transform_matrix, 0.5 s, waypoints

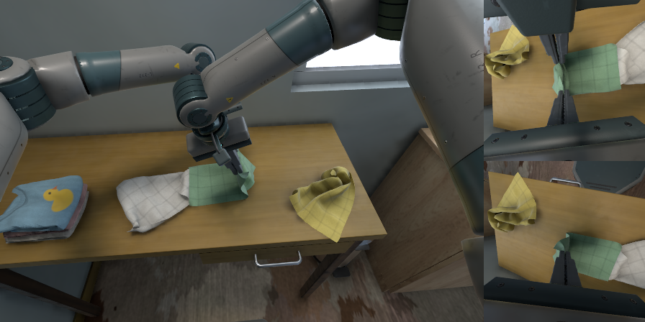R 529 -24 938, 18 -27 -95, -7 96 -29, 2. L 619 -18 923, -18 -28 -94, -13 96 -26, 3. Base. Head -5 49. Camera 135 -6 1422, 65 -5 -75, -8 -100 0
right matrix: -0.981 -0.072 0.183 0.529 -0.121 0.956 -0.269 -0.024 -0.155 -0.285 -0.946 0.938; gripper: 0.002
left matrix: -0.975 -0.126 -0.181 0.619 -0.073 0.958 -0.277 -0.018 0.208 -0.257 -0.944 0.923; gripper: 0.003
base: 0.000 0.000 0.000
head: -0.081 0.851

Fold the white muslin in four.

right matrix: -0.981 -0.062 0.184 0.528 -0.122 0.935 -0.332 -0.010 -0.151 -0.348 -0.925 0.935; gripper: 0.005
left matrix: -0.975 -0.134 -0.175 0.618 -0.069 0.941 -0.332 -0.007 0.209 -0.312 -0.927 0.919; gripper: 0.004
head: -0.082 0.851
